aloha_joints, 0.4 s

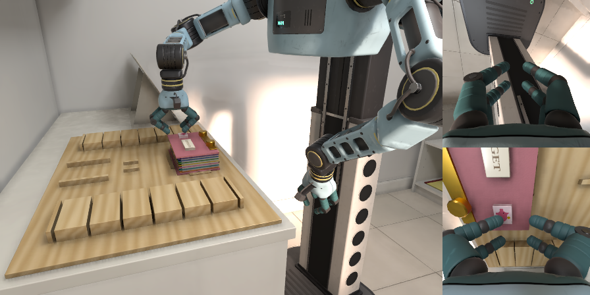R joints 60 49 -84 113 -116 85 -104, 396 -179 866, -1 -6 -100, 98 -19 0, 33, tips 19 -25 110, 19 25 109, -19 24 110, -19 -25 109. L joints 32 45 -114 110 -140 38 3, 74 86 679, -31 -35 -88, 22 -93 29, 19, tips 19 18 131, 19 -18 131, -19 -18 131, -19 18 131. Torso joints 751. Base. Camera 668 664 1140, -42 -84 -34, -89 45 -2
[0.554, 0.777, -1.991, 1.918, -2.446, 0.662, 0.052, 0.17, 0.019, 0.018, 0.131, 0.019, -0.018, 0.131, -0.019, -0.018, 0.131, -0.019, 0.018, 0.131, 1.045, 0.863, -1.471, 1.977, -2.022, 1.484, -1.817, 0.30, 0.019, -0.025, 0.110, 0.019, 0.025, 0.109, -0.019, 0.024, 0.110, -0.019, -0.025, 0.109, 0.751, 0.000, 0.000, 0.000]

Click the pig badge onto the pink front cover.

[0.556, 0.776, -1.991, 1.917, -2.440, 0.661, 0.049, 0.18, 0.019, 0.018, 0.131, 0.019, -0.018, 0.130, -0.019, -0.018, 0.130, -0.019, 0.018, 0.130, 1.034, 0.833, -1.485, 1.924, -2.037, 1.472, -1.833, 0.30, 0.019, -0.025, 0.110, 0.019, 0.025, 0.109, -0.019, 0.024, 0.110, -0.019, -0.025, 0.109, 0.751, 0.000, 0.000, 0.000]
